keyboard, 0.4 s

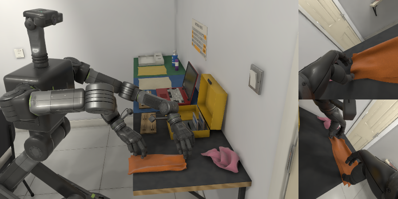R -81 691 936, 21 96 -18, 71 -28 -64, 36, tips 15 22 124, 23 73 126, 6 73 126, -10 40 66, -21 39 59. L 115 690 922, 13 95 -28, -38 31 87, 34, tips 16 -24 125, 24 -73 125, 6 -72 125, -10 -40 66, -21 -39 59. Base. Camera 713, -2 41 91, 100 5 0

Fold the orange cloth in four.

R> a6 z9 L> d1 f1 z2 thumb 0 1 -1
